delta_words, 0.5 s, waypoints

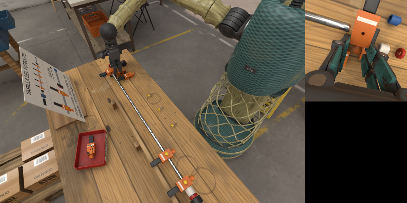R -253 648 765, -4 100 -3, -51 0 86, 33. Base. Camera 734, -4 79 61, 100 4 0

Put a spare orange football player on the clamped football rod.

R right 14 up 2 near 23 tipaway 0 close 32
